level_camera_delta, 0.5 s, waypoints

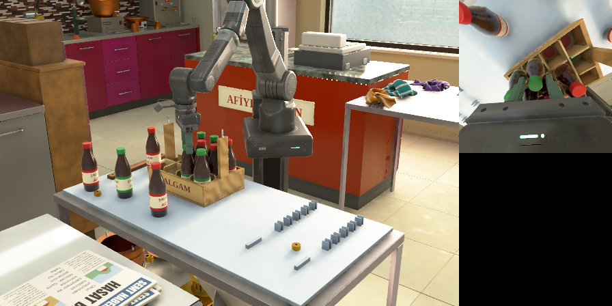R -147 541 1545, 0 100 0, -31 0 95, 43. Base. Camera 724, -1 34 94, 100 2 0

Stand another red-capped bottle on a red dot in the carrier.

R497443495500500500500 B500500500
